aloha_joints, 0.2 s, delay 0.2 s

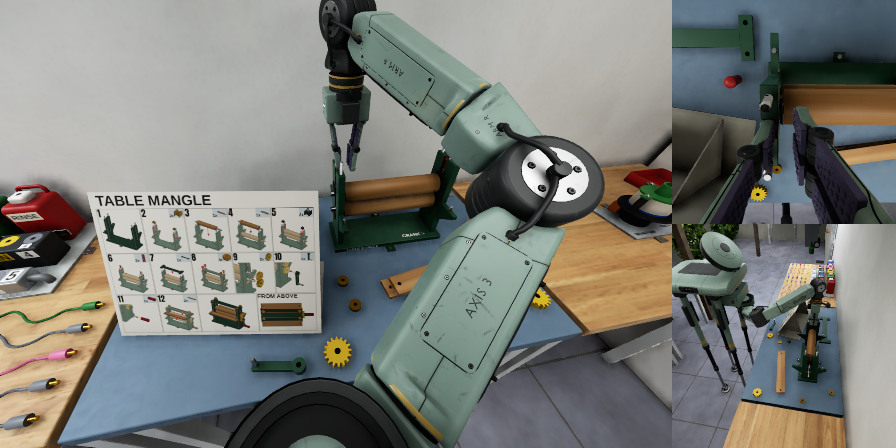R joints 60 115 -71 82 -67 110 30, 720 -124 253, 1 -1 -100, 0 -100 1, 17. Torso joints 599. Base. Camera 237 -15 514, 72 -13 -68, -18 -98 0
[1.052, 2.001, -1.234, 1.438, -1.175, 1.925, 0.532, 0.14, 0.599, 0.000, 0.000, 0.000]

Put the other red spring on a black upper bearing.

[1.048, 2.012, -1.229, 1.423, -1.169, 1.934, 0.527, 0.14, 0.599, 0.000, 0.000, 0.000]
